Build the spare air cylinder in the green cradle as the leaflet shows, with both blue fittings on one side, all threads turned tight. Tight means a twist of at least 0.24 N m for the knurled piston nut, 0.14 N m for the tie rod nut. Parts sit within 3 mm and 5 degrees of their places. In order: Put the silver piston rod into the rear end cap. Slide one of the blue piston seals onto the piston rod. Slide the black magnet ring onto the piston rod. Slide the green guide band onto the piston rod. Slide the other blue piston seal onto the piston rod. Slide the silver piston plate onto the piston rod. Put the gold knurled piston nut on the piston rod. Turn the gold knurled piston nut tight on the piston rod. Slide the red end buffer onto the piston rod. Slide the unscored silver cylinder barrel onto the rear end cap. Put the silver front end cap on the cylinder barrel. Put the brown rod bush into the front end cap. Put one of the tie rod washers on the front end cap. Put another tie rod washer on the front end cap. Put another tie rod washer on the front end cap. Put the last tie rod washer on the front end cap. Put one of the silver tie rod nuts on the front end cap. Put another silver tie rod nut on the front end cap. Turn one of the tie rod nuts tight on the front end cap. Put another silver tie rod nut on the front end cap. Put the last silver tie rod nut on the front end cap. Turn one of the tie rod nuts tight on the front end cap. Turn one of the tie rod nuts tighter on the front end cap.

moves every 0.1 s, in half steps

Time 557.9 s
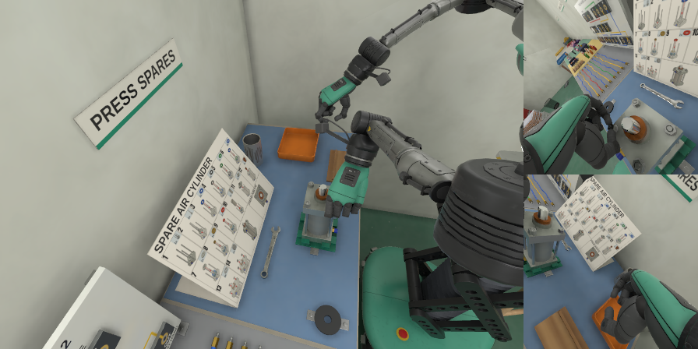C549 R542626413499600500401499484009t517530606i518564608m506544574r490540566l479539560e641556451 L533638336500600500553499585001t518465605i519441607m506457571r490460563l479461556e552559279

L497498499501590502500i501509496m500500497r500500497
L497500499501592502500t500492496m500500497r500500497l500500498
L496500500500592500500m500500497r500500497l500500498
L496500502500590500500
L496500502500590500500m500500497r499499498l500499498e515478428
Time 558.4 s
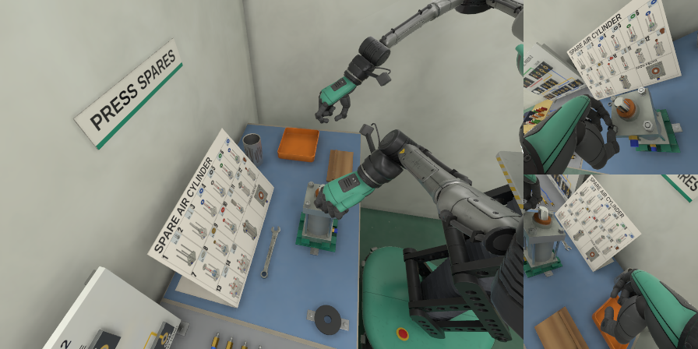C549 R542626413499600500401499484009t517530606i518564608m506544574r490540566l479539560e641557451 L532638336501600501600499506001t517465606i519441608m506457566r491460558l479461553e553553262

L497500504500586500500
L497500504501580502500
L499500503501558502500t501496498i501505497
L501500502500526500500t501500500i500499500m500500501r501501501l500501501
L501500502500496500500t500501500e499494507
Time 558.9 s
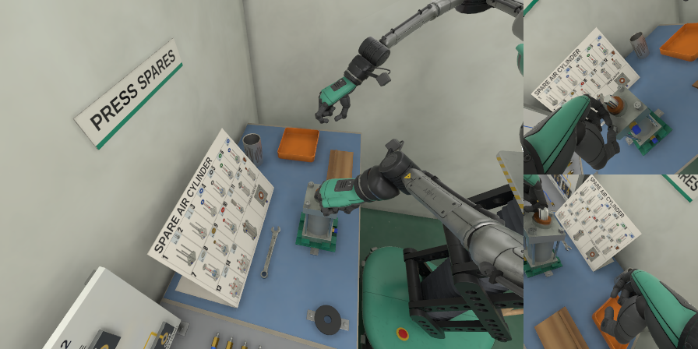C549 R542626413499600500401499484009t517530606i518564608m506544574r490540566l479539560e641556451 L532638336500600501590500457002t518466606i519441608m506457564r490460558l479460552e557550248

L501500502500474500500t500502500i500498500
L500500500499450498500t500503501i500498500
L502500499499426498500t500503501i500497500e482508558
L504500498500414500500t500502500
L503500501500408500500i499498500m500500503r499500502l501500502
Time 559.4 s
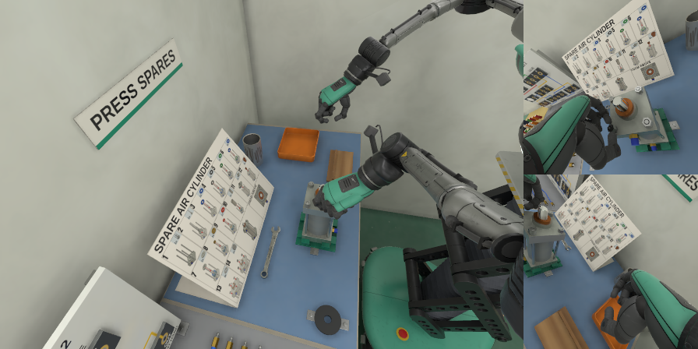C549 R542626413499600500401499484009t517530606i518564608m506544574r490540566l479539560e641557451 L532638336500600501599500515007t517469606i519438608m506457565r491460558l479461553e553552260

L503500501499406498500m500500506l500500503e487524578
L504500500497408499500m500500506r499499504l500501503
L504500500497408499500m500500505r500500504l500499504
L504502500499408498500m500500502r500500504l500499503e498534555
L503500501500414500500t500495501i501505500m500500503r500500504l500500503e502520548
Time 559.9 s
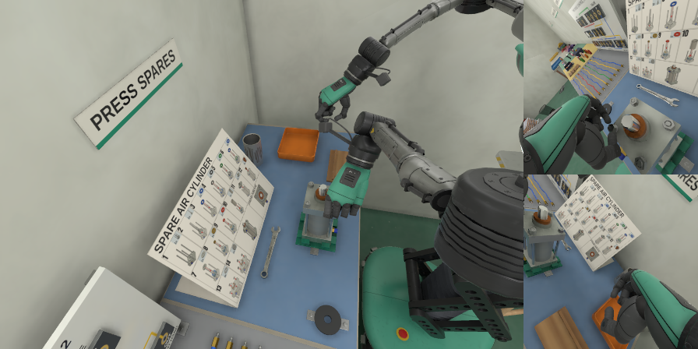C549 R542626413499600500401499484009t517530606i518564608m506544574r490540566l479539560e641557451 L533638336500600501559499581008t517470606i518437608m506457572r490460564l478460558e551560277

L503500501500422500500e504508543
L501498502500442500500i501505499r500500501
L500500500499474498500t501501499i500501499e502500517
L500500500500504500500t501497497i500504497m500499498r500500498l501499499
L499498498500526500500t501493496i501507496m500500497r500500497l501499497
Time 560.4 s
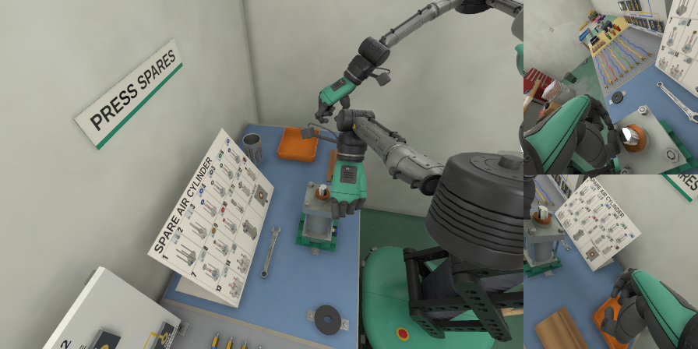C549 R542626413499600500401499484009t517530606i518564608m506544574r490540566l479539560e641557451 L533638336500600501526499597002t518466606i518441607m506456573r490460565l479461559e552561284

L499498498500548500500t501493496i502508496m500500497r500500497
L497498499500572500500t501492496i502509496m500500497r500500497l501500498
L497498499501586502500m500500497r500500497l500500498e500464460
L497498499501592502500m500500497r500500497l500500498e502472445
L497498499500592500500m500500497r500500497l500500498
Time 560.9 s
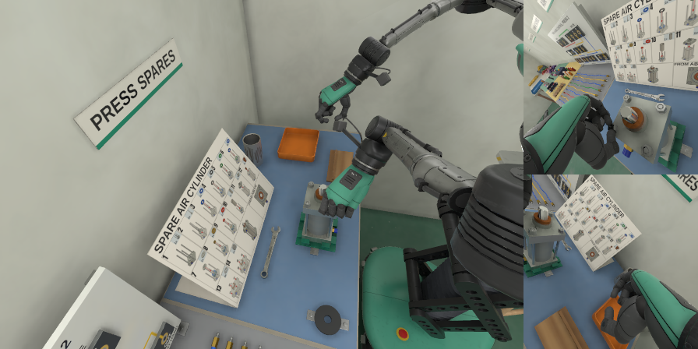C549 R542626413499600500401499484009t517530606i518564608m506544574r490540566l479539560e641556451 L533638336500600501584499554001t517465605i519442608m506457568r490460560l479460555e552554274

L496500500500590500500i501509495m500500497r500499497l500499498
L496500502501590502500e511478432
L496500502501590502500t502491496i501509495m500500497r500499498l500499498
L497500504498586501500
L497500504498580501500
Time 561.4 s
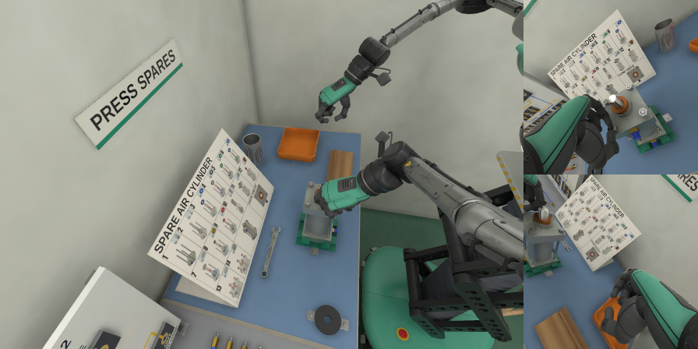C549 R542626413499600500401499484009t517530606i518564608m506544574r490540566l479539560e641556451 L532638336500600500598500482001t517465606i518442608m506457564r490459557l478459552e555550255

L499500503500558500500t501495498i501505497
L499500503502526499500t501500500i500501500m500500501r500500501l500500501
Lt500501500i500499500
Lt500502500i500498500
L501500502t500503500i500497500
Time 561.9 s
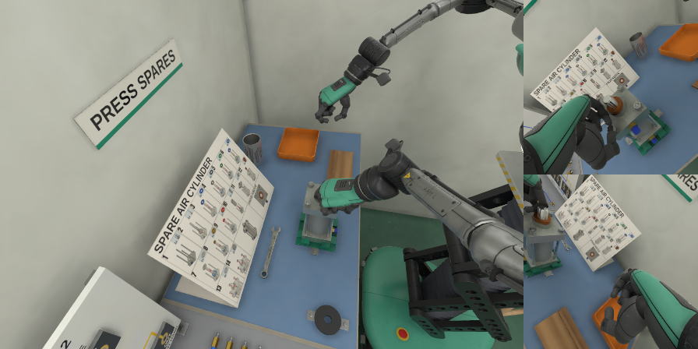C549 R542626413499600500401499484009t517530606i518564608m506544574r490540566l479539560e641556451 L532638336501600501590500456004t517467606i518440608m506457565r490459558l478459553e557550249

Lt500503500i500497500
Lm500500501
Li499498499m500500505r500500502l501502503
Lt501500500m500500506
L499500498i500499500m500500506r500501506l500500502
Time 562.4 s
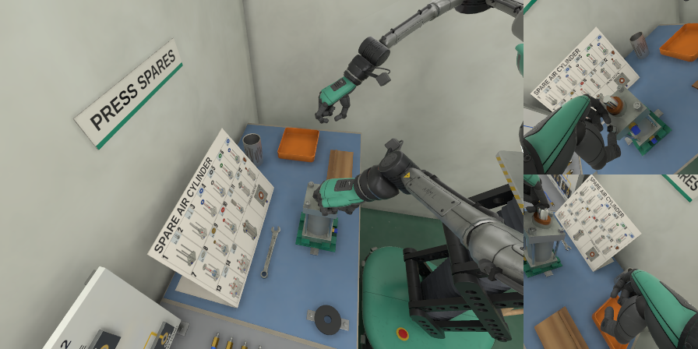C549 R542626413499600500401499484009t517530606i518564608m506544574r490540566l479539560e641556451 L532638336501600501590500457008t517470606i518437607m506457570r490459560l479461555e557550249

Lm500500504l500500502
Lr500500504
Lt500500501m500500502l500500502
Lr500500502l500500502
L502498499500496500500
L502500499499482503500
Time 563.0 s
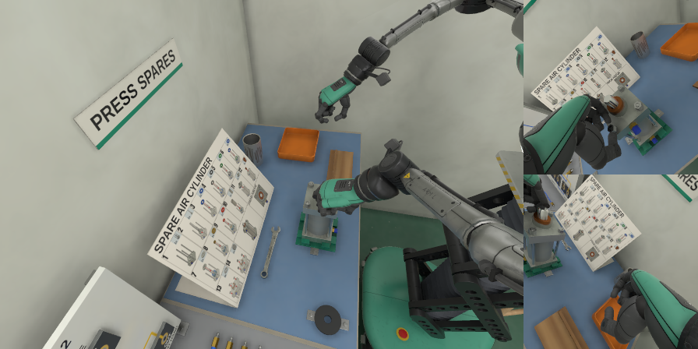C549 R542626413499600500401499484009t517530606i518564608m506544574r490540566l479539560e641556451 L532638336501600501590500457008t518470607i518436608m506457574r490460566l478460558e557550249

L502502499499464503500l501500501
L502502499498440501500
L502500499500420500500e481512565
L504500500500410500500
L504498500500408500500e486520574
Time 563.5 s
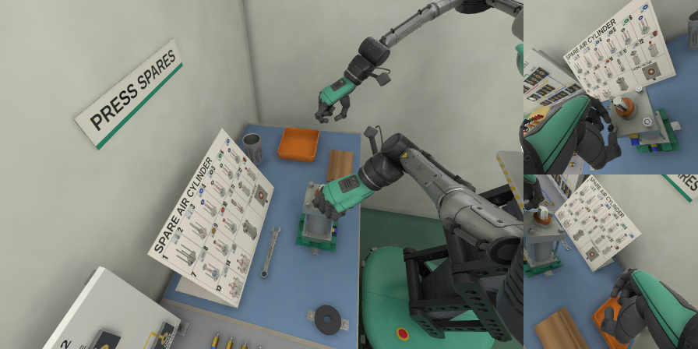C549 R542626413499600500401499484009t517530606i518564608m506544574r490540566l479539560e641556451 L532638336499600500599501516008t518470607i518436608m506457574r490460566l479461559e553554262

Re497498499 L503500501500408500500
L503500501500408500500
L503498501500408500500
L504502500499410498500t500497500i500503500e500530554
L503500501499418498500t500495500i500505500e504506547
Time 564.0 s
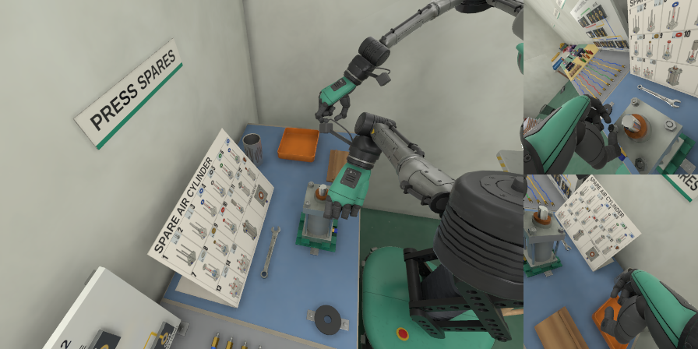C549 R542626413499600500401499484009t517530606i518564608m506544574r490540566l479539560e641556451 L533638336499600500551500586007t518469607i518437608m506457574r490460566l479460559e551561279

L501500502500430500500i500505500
L501498502501458502500t500501500
L499500498500490500500t501499498i501502498r500500499
L498500496500516500500t501495497i501505497m500500497r500500497l500500498
L498500496500536500500t501491495i501507495e499478489
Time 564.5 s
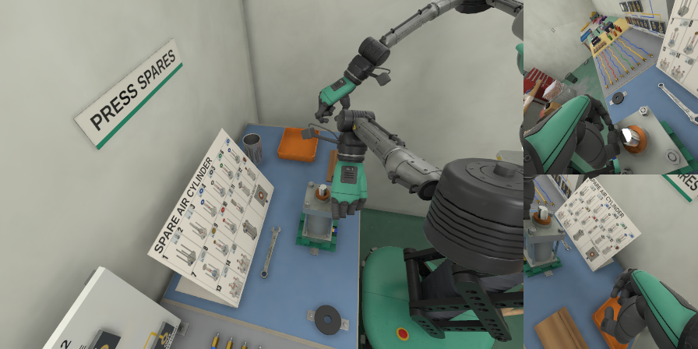C549 R542626413499600500401499484009t517530606i518564608m506544574r490540566l479539560e641556451 L533638336499600500522501597003t517468606i519441607m506457574r490460566l479460559e552562283

L497498499500562500500i501506497m500500497r500500497l500500497
L497498499500582500500t501490496i501508497m500500497r500500497
L495498498500590500500m500500497l501500498
L495498498500590500500i502509496m500500497r500500497l501499498
L496500500500590500500m500500497l500499498
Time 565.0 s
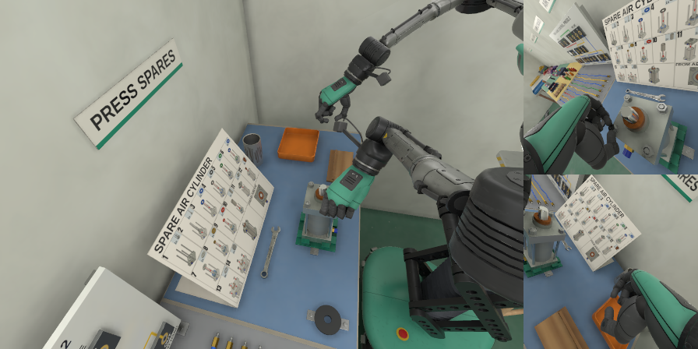C549 R542626413499600500401499484009t517530606i518564608m506544574r490540566l479539560e641556451 L533638336499600500583501555002t517466607i518442608m507457568r491460561l479460555e552555272

L496500502498590501500m500500497r499500497l500500498
L496500502498590501500m500500497l500500498e513478431
L497500504499590498500
L499500503499584498500t503491495m500499498r500499498l500499498
L500500504500572500500t502493496i500507496m500499499r500499499e517488449
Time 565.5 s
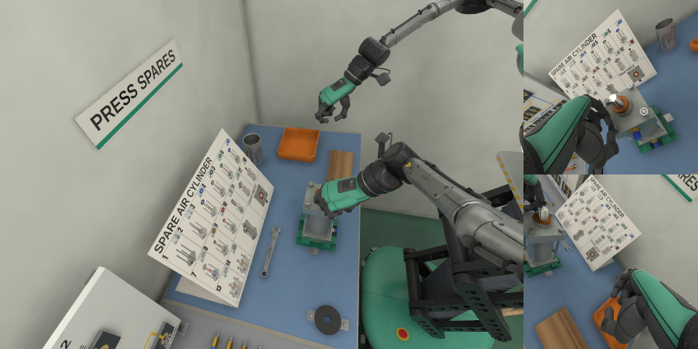C549 R542626413499600500401499484009t517530606i518564608m506544574r490540566l479539560e641557451 L532638336500600500597500475002t516466606i519442608m507456564r490460558l479459552e555551253

L502500504500542500500t501498499i500502499m500500501l500500501
L504500503500510500500t500501500i501500500r500501501
L503500501500484500500i501499500
L503500501500464500500t499502500i500498500
L503500501502438499500t500503500i500498500
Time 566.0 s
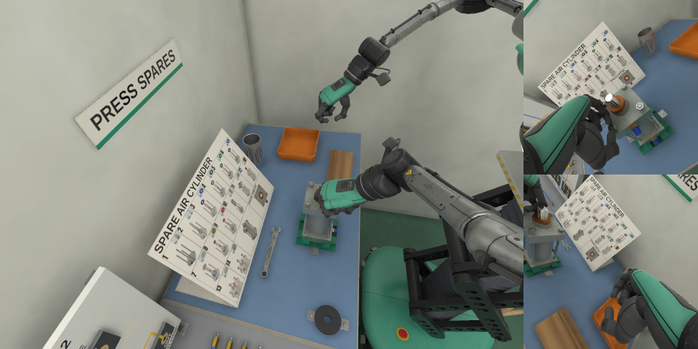C549 R542626413499600500401499484009t517530606i518564608m506544574r490540566l479539560e641556451 L532638336499600500595501469004t516467606i519440608m506456565r490461558l478459553e556550252

L502500499502416499500t500503500i500497500e481512565
L502500499500408500500t501501500i500497500m500500502r500500502l500501501
L504500500498406501500i499498500m500500505r500500503l501502503e485518577
L504500500500406500500m500500506
L504498500500406500500t501500500m500500506r500499505l501501503
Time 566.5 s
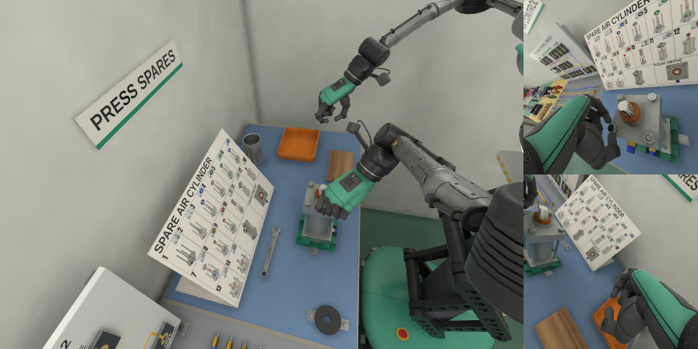C549 R542626413499600500401499484009t517530606i518564608m506544574r490540566l479539560e641557451 L532638336499600501588500548008t517470606i518437608m506457569r490461561l479461555e552555270

L504498500499408498500m500500504e497530562
L503500501499410498500t501497500i500503500m500500503r500499504l500500503
L503500501500416500500t500495500i500505500e503516546
L503500501500428500500i500505500e504502540
L501498502500458500500t500501499i500501499
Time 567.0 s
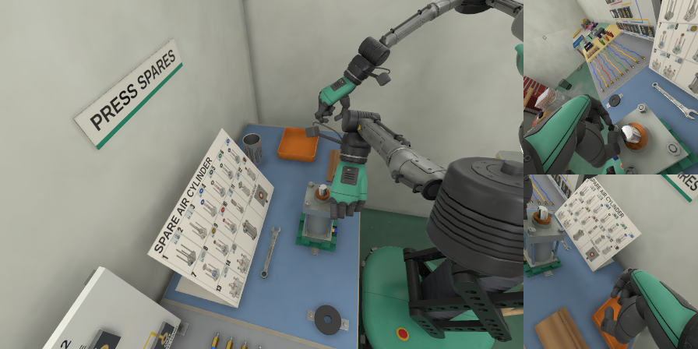C549 R542626413499600500401499484009t517530606i518564608m506544574r490540566l479539560e641556451 L533638336499600500526500597003t517467607i518441608m507457574r490460566l479461559e552561283

L500500500500490500500t501498498i501502498m500500499r500500499
L501500497500516500500t501495497i501506496m500500497r500500497l501499498
L499500498500536500500t501492497i501508496
L496500497498562501500t501493497m500500497r500500497l501500497
L496500497498582501500t501491496i502508496m500500497r500500497l500500498e499468467
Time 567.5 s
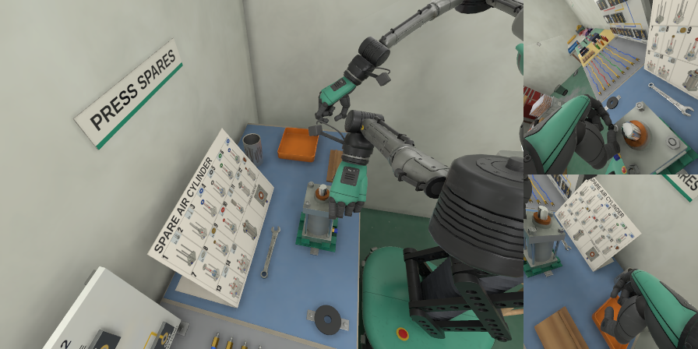C549 R542626413499600500401499484009t517530606i518564608m506544574r490540566l479539560e641556451 L533638336499600500546500589001t518466606i518442607m507457571r490460563l479461557e552559281

L496500497499590498500m500500497l500500498
L497500499499590498500m500500497r500500497l500500498
L496500500500590500500m500500497l500499498
L496500502500590500500m500500497r500500497l500499498
L496500502500590500500
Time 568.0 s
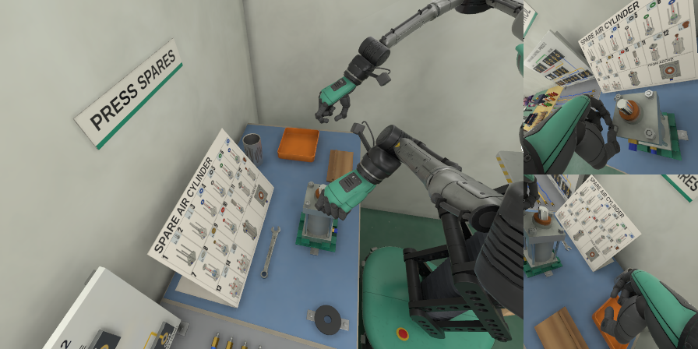C549 R542626413499600500401499484009t517530606i518564608m506544574r490540566l479539560e641557451 L532638336500600500597500524001t518465606i519442607m507457566r491460559l479460553e553552265

L498500501500590500500m500499497r499499498l500499498e517480427
L499500503500584500500
L499500503500572500500t500494497i500507497m500500499r500499499
L501500502500542500500t500498499i500502499m500501501r501500500l500500501e510508466
L501500502500510500500t500501500i501500500m500501502r501501501l500501501
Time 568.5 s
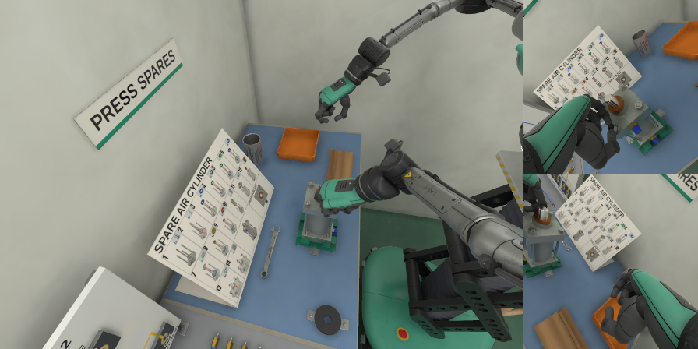C549 R542626413499600500401499484009t517530606i518564608m506544574r490540566l479539560e641556451 L532638336499600500590500457001t518465606i519441608m507456564r490459557l478459552e556549249

L501500502500484500500t500502500i501499500r500501501
L503500501500464500500t500503501i500498500
L502500499500438500500t500503500i499497500
L502500499500418500500e481512570
L502500499500410500500
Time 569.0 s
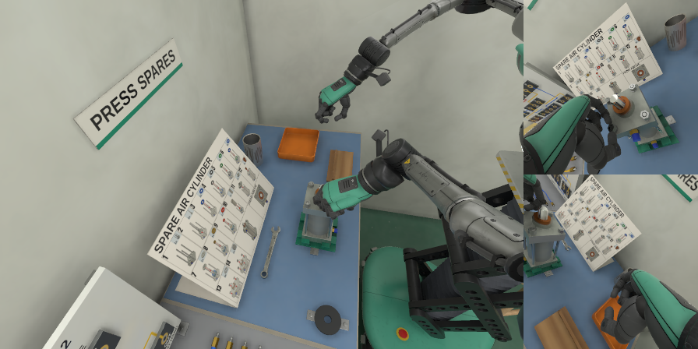C549 R542626413499600500401499484009t517530606i518564608m506544574r490540566l479539560e641557451 L532638336500600500600500499006t518469606i519438608m507457565r491460558l478460553e554552258

L503500501500408500500i500499500m500500504r500500503l501501502
L504500500500408500500i499499500m500500506r500500504l501502503e490524570
L504500500500408500500t500500501m500500506r500501504l501501505
L503498501500408500500m500500505r500500502
L503500501500410500500t500498500i500503500r499499504l500500504e501524555
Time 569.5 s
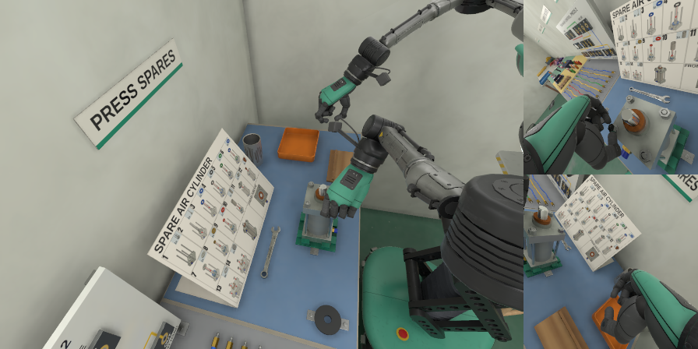C549 R542626413499600500401499484009t517530606i518564608m506544574r490540566l479539560e641557451 L533638336499600501572500570007t518469606i518437608m507457571r491461562l479461557e551560276

L503500501499416498500t500495500i501505500l500500502e504508552
L501498502500428500500i501505500
L500500500500458500500t500501500i500500499r500500501e502508517
L499500498t501498498i500502498
Lt501495497i501505497m500500497r500500497l501500498
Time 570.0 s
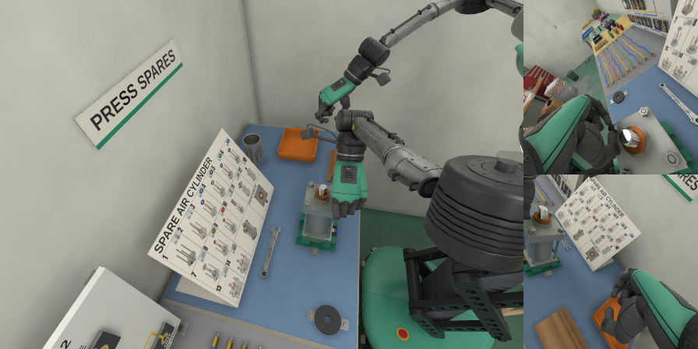C549 R542626413499600500401499484009t517530606i518564608m506544574r490540566l479539560e641557451 L533638336499600500520500598004t517468606i518441607m507457574r490460566l479461559e552562284

L499500498500500500500t501491496i501507497l501500497
Lt501493497m500500497r500500497
L500500500500504500500t501492496i501506497m500500497r500500497l501500497
L499500498500518500500t501494497i501504498m500500497
L499500498500536500500t501497498i500502499m500500497r500500497l500500498
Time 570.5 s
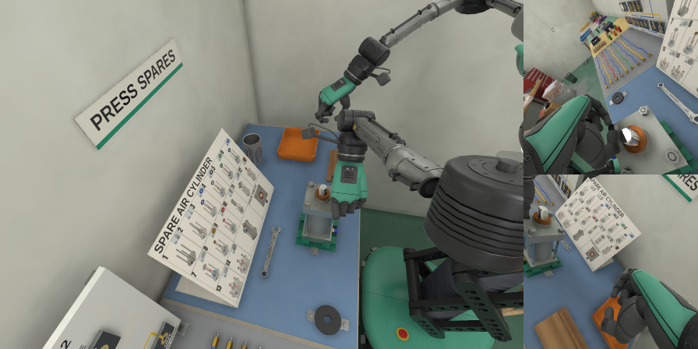C549 R542626413499600500401499484009t517530606i518564608m506544574r490540566l479539560e641557451 L533638336499600500525500597002t517466606i519442607m507457569r490460561l479461555e552561283

L498500496500560500500t501498499i500501499m500500497r500499497l500500498
L496500497500582500500m500500497l500499498e499466462
L496500497500590500500i500502499r500499498
L496500497498590501500t500497498i500504498m500499498r500499498l500499499e503466447
L496500500498590501500t500496498i501505498l500499499
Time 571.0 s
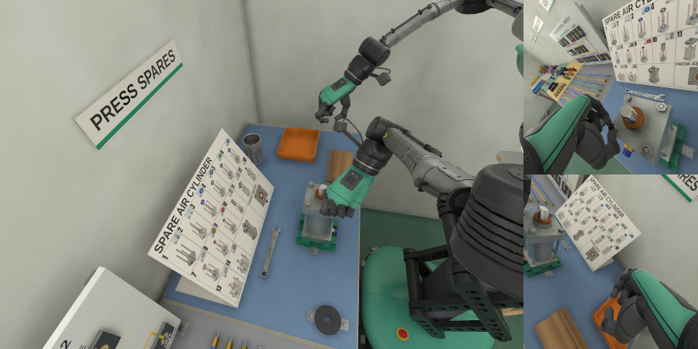C549 R542626413499600500401499484009t517530606i518564608m506544574r490540566l479539560e641557451 L533638336499600500583501555002t518466606i518441607m507457565r490459558l479460553e552554273

L496500502500590500500t500495497i501505497r500499499l500499499e509470437
L496500502500590500500t501494497i501506497m500499499r499499499l500499499
L496498502500590500500t501493497i501507497l500499499
L499498503499584498500r500499499
L499498503500572500500t501494497e517508436
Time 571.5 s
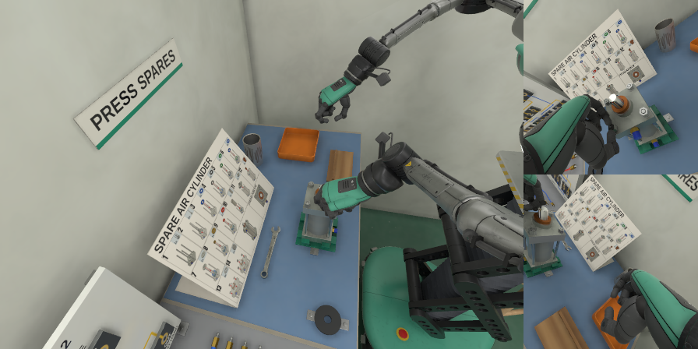C549 R542626413499600500401499484009t517530606i518564608m506544574r490540566l479539560e641557451 L532638336500600500597500475002t517466606i518441607m507455563r490458556l478458551e555549254

L501500502500542500500t501498499i501502499
L501500502500510500500t500501500i500499500r500501500
L501500502500484500500t500502500i500498500
L503500501500464500500t500503501i499498500
L502500499500438500500t500503500i499498499
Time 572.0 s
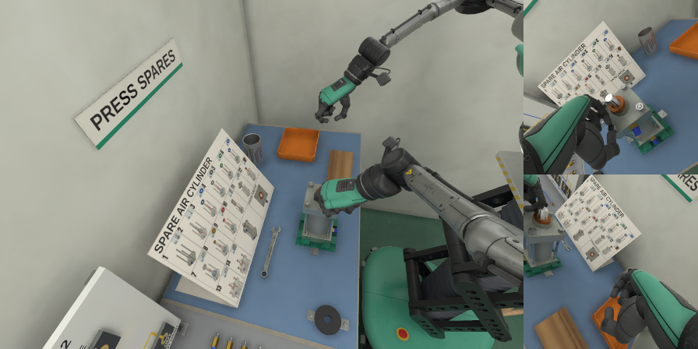C549 R542626413499600500401499484009t517530606i518564608m506544574r490540566l479539560e641557451 L532638336500600500595500469005t517468606i518440607m507455563r490458556l478458551e556551251

L502500499500418500500t500501500e480516564
L502500499500410500500i500498500m500501504r500501502l500501503
L503500501500408500500t501500500m500502507r500501506e486520574
L504500500500408500500i500499501m500502507r500501505l501502506
L504498500500408500500m499500506l500500503
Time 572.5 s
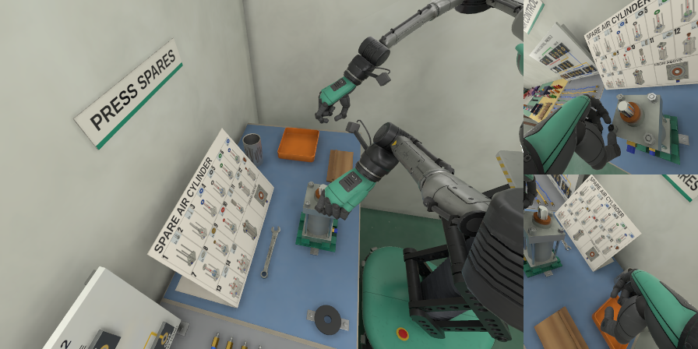C549 R542626413499600500401499484009t517530606i518564608m506544574r490540566l479539560e641556451 L533638336499600501587500548007t517469606i518437607m507457569r490459561l478460555e552557269

L504500500500408500500m499499504r500500502l500500503e497532562
L503500501500410500500t500498500i500502500m500499503r500500505l501501503e501522555
L503500501499416498500t500495500i500505500l501501503e504508552
L501500502499428498500m500500501
L501500502500458500500t500501500i500505500
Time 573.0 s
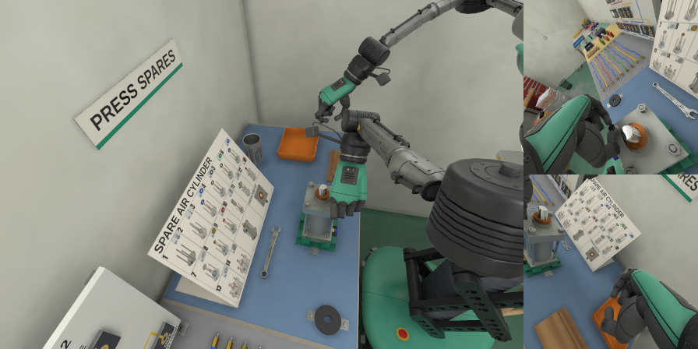C549 R542626413499600500401499484009t517530606i518564608m506544574r490540566l479539560e641556451 L533638336500600500532500595003t517467606i518440608m506456574r490460566l479461559e552562283

L499500498500490500500t501500499i500501499
L499500498500518500500t501496498i501504497m500500497r500500497l500500498
L499500498500538500500t501491496i501507495e499480489
L497500499500560500500m500500497r500500497l501500497
L496500497500580500500t501491496i501508496m500500497r500500497
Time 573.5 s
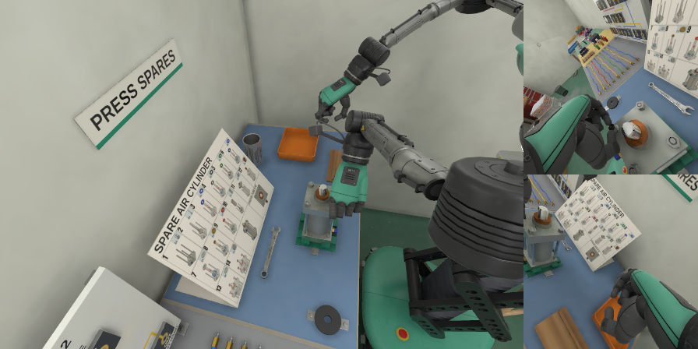C549 R542626413499600500401499484009t517530606i518564608m506544574r490540566l479539560e641556451 L533638336500600500546500589002t517466606i518441607m506456571r490460563l479461557e552560281

L496500497500590500500m500500497r500500497l501499498
L496500500498590501500m500500497r500500497l500500498
L496500500498590501500m500500497r500500497l500500498
L496500502500590500500
L496500502500590500500m500500497r500499497l500499498e513478427
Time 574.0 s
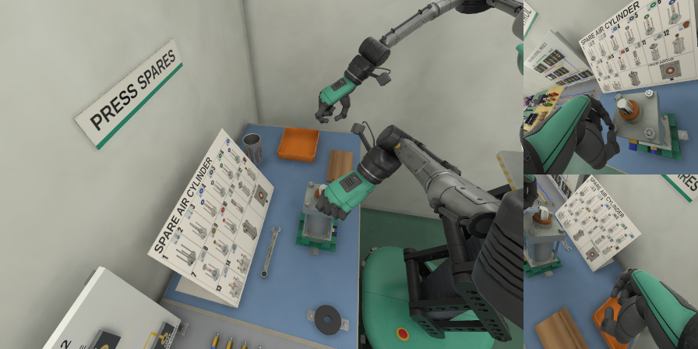C549 R542626413499600500401499484009t517530606i518564608m506544574r490540566l479539560e641556451 L532638335499600500597501524002t517466606i518441607m506456566r491460559l479461554e552553264

L497500504500590500500
L499500503500584500500e519486435
L500500504500572500500t501493497i501507497m500499499l500500499
L502500504500542500500t500498499i500502499m500499500l501500500
L502500504500510500500t500501500i500499500m500500501r500500501l500500501
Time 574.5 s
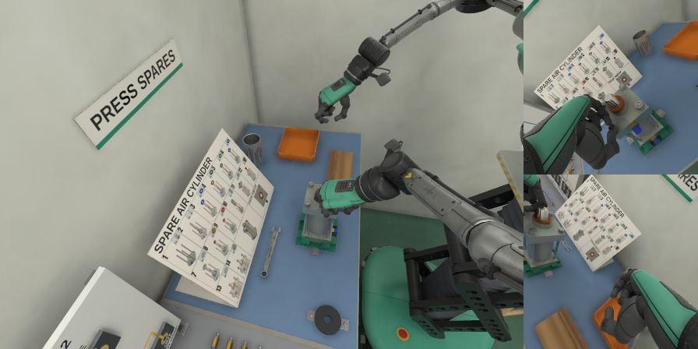C549 R542626413499600500401499484009t517530606i518564608m506544574r490540566l479539560e641556451 L532638336499600500591501459002t517466606i518441608m506456564r491459557l479460552e556550249

L504500503500484500500t500502500i500499500
L503500501500464500500t501503501i500498500e491502527
L502500499499438498500t501503500i500498500
L502500499499418498500i500498500e481510570
L502498499500410500500
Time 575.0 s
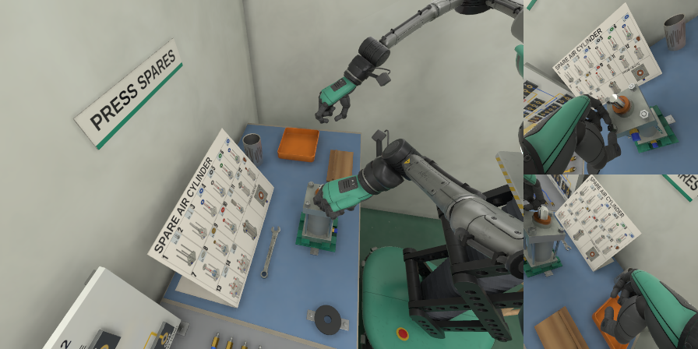C549 R542626413499600500401499484009t517530606i518564608m506544574r490540566l479539560e641557451 L532638336500600500600500498007t518469606i518438608m506456565r491459558l478460553e554551258

L504500498500408500500m500501503r500500502l500500502
L504500500500406500500i500499500m500500506r500502503l501502503e490526574
L503500501500406500500m500500506r500502503l501502503
L503500501500408500500m500500505r500502503l501501503
L504500500499410498500t500498501i500503500m500500504r499499505l500500504e500532554
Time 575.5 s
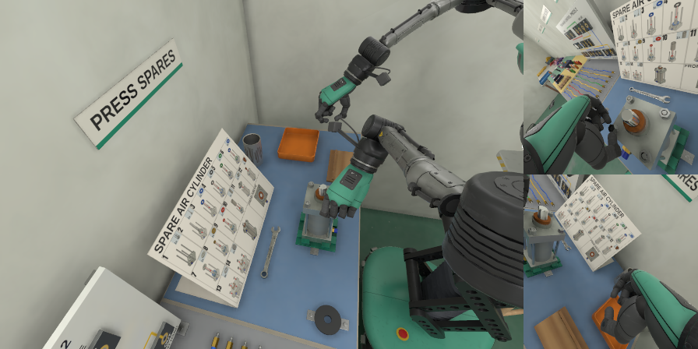C549 R542626413499600500401499484009t517530606i518564608m506544574r490540566l479539560e641556451 L533638336499600501566500575008t518470606i518437608m506457572r491461562l479462557e551559276

L503500501499416498500t500495501i500505500e503514550
L501500502500428500500i500505500e504506538
L500498500498458501500t500499500i500502500
L499498498500490500500t500499498i500502498l500500499
L501500497500516500500t501496496i501505496m500500497r500500497l500500498
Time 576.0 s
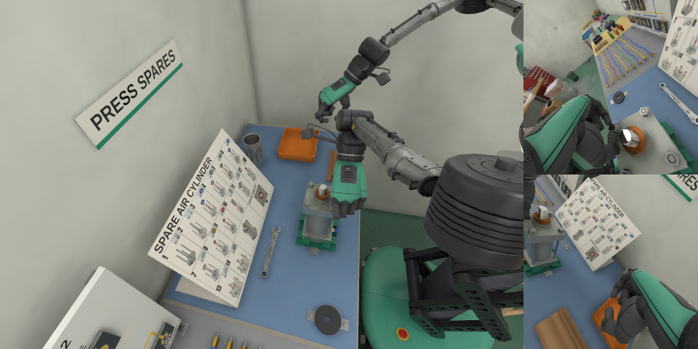C549 R542626413499600500401499484009t517530606i518564608m506544574r490540566l479539560e641556451 L533638336499600500521500598003t517467607i518441608m506457574r490460566l479461560e552562284

L499500498500536500500t501492495i501507495l501500497
L499500498500562500500i501506497m500500497r500500497e499472476
L496500497500582500500t501492497i502508497m500500497r500500497l501499497
L496500497500590500500t501492497m500500497
L497500499500590500500m500500497r500500497l501500498
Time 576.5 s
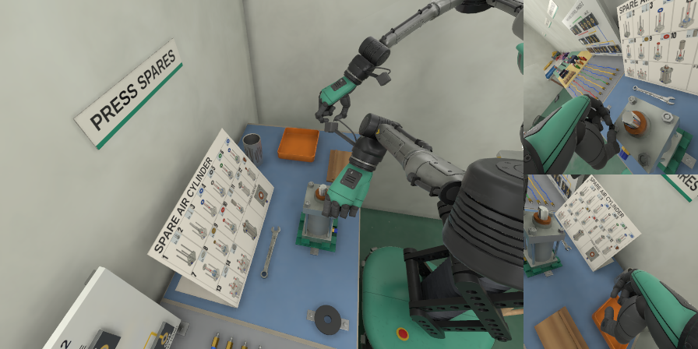C549 R542626413499600500401499484009t517530606i518564608m506544574r490540566l479539560e641556451 L533638335499600500573500569001t518466606i520442607m506457569r490460561l479460555e552555275

L496500502498590501500t501491496i501509496m500500497r500499497l500500498
L496500502498590501500
L497500504500590500500m500500497r500499497l500499498
L499500503500590500500e517480427
L499500503500584500500
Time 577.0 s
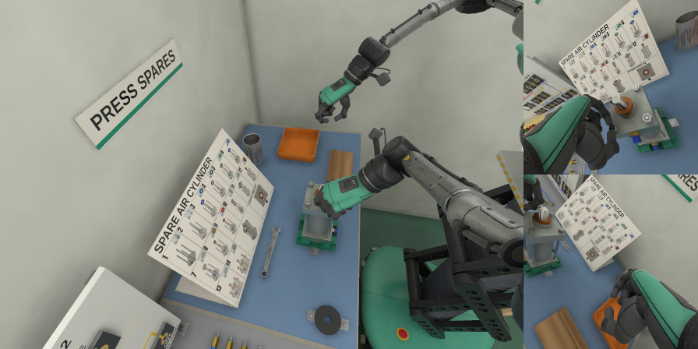C549 R542626413499600500401499484009t517530606i518564608m506544574r490540566l479539560e641556451 L532638335499600500599501490001t517465606i520442608m507457565r490459557l479460552e554550257

L500500504499572498500t501493497i500507496m500499499r500499499l500499499
L502500504500542500500t500498499i500503499m500499500r500499500l500500501
Lt500501500i501500500m500500501r500500501
Lt500502500i501499500l500501501
L503502501499498498500t500503501i500498500
